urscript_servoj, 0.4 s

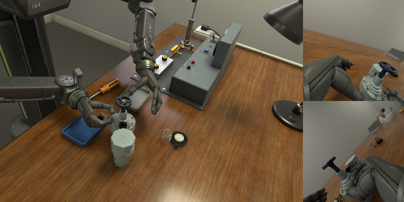R joints 33 49 -69 107 136 67 11, 576 -214 89, 90 44 -5, 44 -90 0, 5, tips 15 27 91, 15 52 92, 6 37 62, -9 34 55, -18 33 50. L joints 72 15 -94 73 28 -13 123, 615 -137 107, -2 -88 -47, -100 2 0, 81, tips 13 10 103, 18 -89 104, 3 -90 105, -11 -90 102, -24 -88 86. Torso joints 638. Camera 840 -581 566, -29 69 -67, 87 49 12
servoj([0.5707, 0.8541, -1.2105, 1.8694, 2.3652, 1.1729, 0.1949]) # right
rq_move(239) # right
set_thumb([0.015, 0.027, 0.091]) # right
set_index([0.015, 0.052, 0.092]) # right
set_middle([0.006, 0.037, 0.062]) # right
set_ring([-0.009, 0.034, 0.055]) # right
set_little([-0.018, 0.033, 0.050]) # right
servoj([1.2505, 0.2557, -1.6441, 1.2804, 0.4807, -0.2298, 2.1450]) # left
rq_move(0) # left
set_thumb([0.013, 0.010, 0.103]) # left
set_index([0.018, -0.089, 0.104]) # left
set_middle([0.003, -0.090, 0.105]) # left
set_ring([-0.011, -0.090, 0.102]) # left
set_little([-0.024, -0.088, 0.086]) # left
set_torso([0.638])

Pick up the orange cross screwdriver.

servoj([0.5767, 0.8433, -1.2089, 1.8577, 2.3696, 1.1692, 0.1884]) # right
rq_move(238) # right
set_middle([0.005, 0.037, 0.062]) # right
